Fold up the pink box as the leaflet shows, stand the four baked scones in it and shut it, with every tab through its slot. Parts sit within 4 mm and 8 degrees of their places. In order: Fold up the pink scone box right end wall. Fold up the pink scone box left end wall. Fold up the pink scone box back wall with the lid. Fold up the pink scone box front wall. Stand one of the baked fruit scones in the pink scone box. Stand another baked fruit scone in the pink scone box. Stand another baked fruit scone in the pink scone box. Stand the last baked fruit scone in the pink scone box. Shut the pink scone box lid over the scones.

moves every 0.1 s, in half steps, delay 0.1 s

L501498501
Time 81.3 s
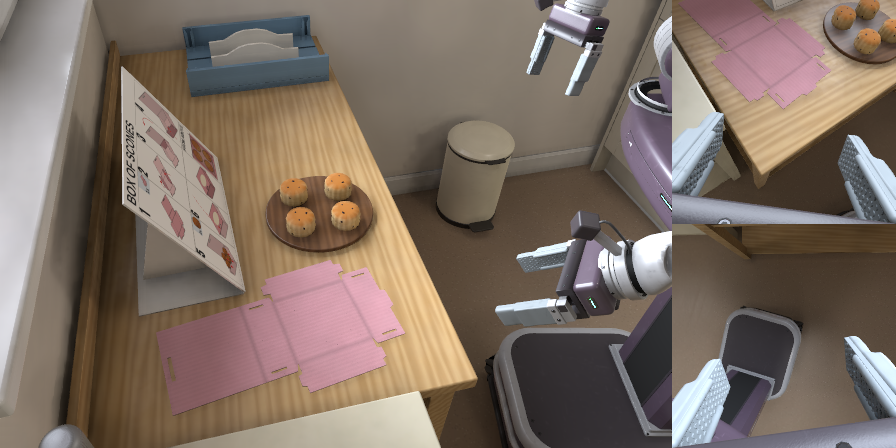C545 R603631479482597482459509591094e666532475 L561645366435567536549500587094e630547364

B504499503
R501498501 B514496512
L497500500 B527493523
B540490533
B551487541
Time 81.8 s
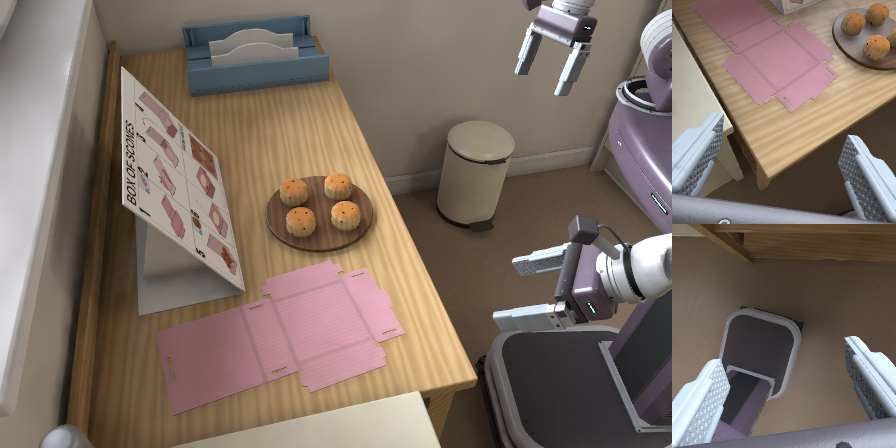C545 R594631477482597481454509589094e658532476 L558644363433567533544501590094e627547364

B557486546
B560485549
B558486547
R504498499 B553487544
B545489537
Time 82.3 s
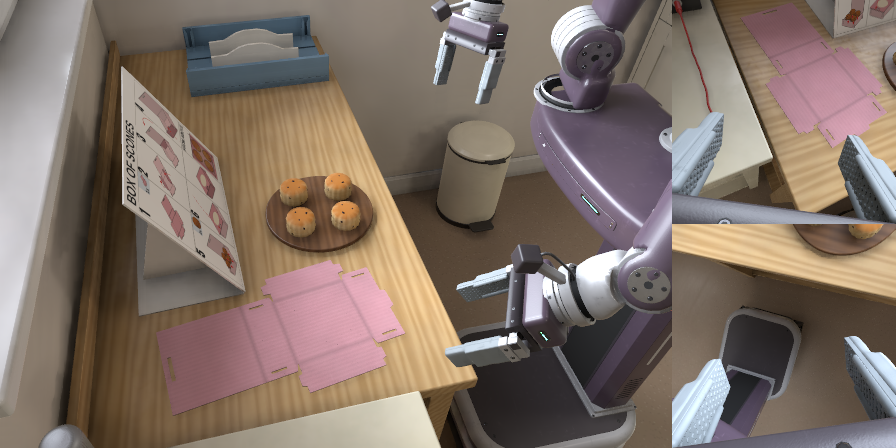C545 R554631470486597479440509579094e621532479 L538645350429567521528501596094e608547364

B534491528
B521495517
hold
hold
hold
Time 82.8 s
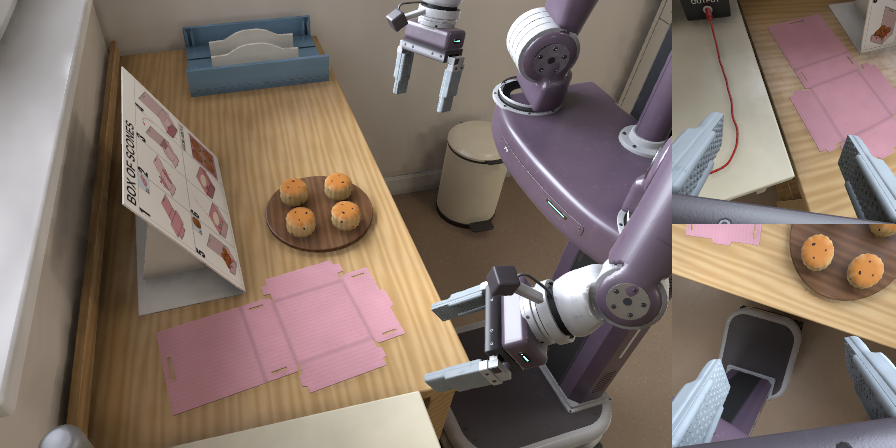C545 R539631464488597478434509575094e601532478 L532645344428567516521500598094e599547362

hold
hold
hold
hold
hold
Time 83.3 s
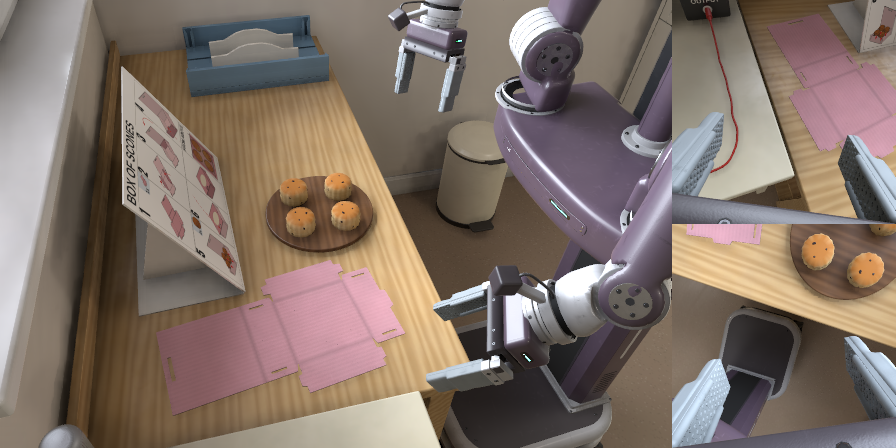C545 R539631464488597478434509575094e601532478 L532645344428567516521500598094e599547362

R480524483499500504495 L490508516501496493496
R452550461494498509490 L475520531503494486491
R423562444493498510500 L456530541504492482500
R404562432493498510495 L448534544503490480496
R395558424493498510500 L445532547503490480500
